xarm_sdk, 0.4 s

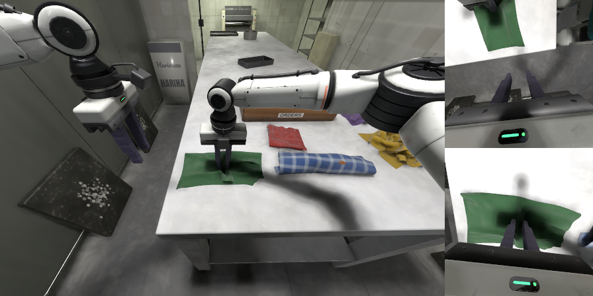R 484 -2 14, 0 0 -100, 1 -100 0, 19. L 427 220 140, 0 0 -100, -100 0 0, 40. Base. Head 0 45. Camera 151 0 429, 71 0 -71, 0 -100 0
right.set_servo_cartesian([484.0, -2.5, 13.5, -179.9, -0.1, 0.3])
right.set_gripper_position(124)
left.set_servo_cartesian([427.0, 220.1, 139.5, -179.7, -0.1, -89.7])
left.set_gripper_position(267)
base.move(0.0, 0.0, 0.0)
head.move(-0.1, 44.9)

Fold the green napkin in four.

right.set_servo_cartesian([483.5, -3.1, 11.0, -180.2, 0.2, 0.3])
right.set_gripper_position(202)
left.set_servo_cartesian([427.4, 220.1, 139.2, -179.8, -0.1, -89.7])
head.move(-0.2, 44.9)
